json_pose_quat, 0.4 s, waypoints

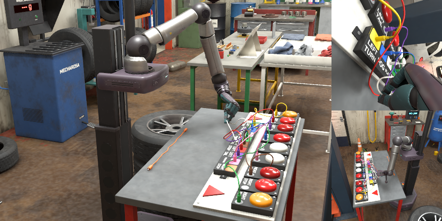R 438 174 66, -13 -60 -79, 96 -27 5, 0, tips 18 38 126, 18 48 125, 6 45 63, -10 43 56, -22 42 51. Base. Camera 877 -1640 764, -37 87 -33, 92 38 -2
{"arm": {"position": [0.438, 0.174, 0.066], "rotation": [0.214, 0.758, 0.564, -0.247], "gripper": 0.000, "thumb": [0.018, 0.038, 0.126], "index": [0.018, 0.048, 0.125], "middle": [0.006, 0.045, 0.063], "ring": [-0.010, 0.043, 0.056], "little": [-0.022, 0.042, 0.051]}, "base": [0.000, 0.000, 0.000]}

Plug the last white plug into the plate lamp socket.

{"arm": {"position": [0.474, 0.124, 0.213], "rotation": [0.208, 0.775, 0.542, -0.251], "thumb": [0.016, 0.058, 0.119], "index": [0.020, 0.033, 0.118], "little": [-0.021, 0.042, 0.052]}}
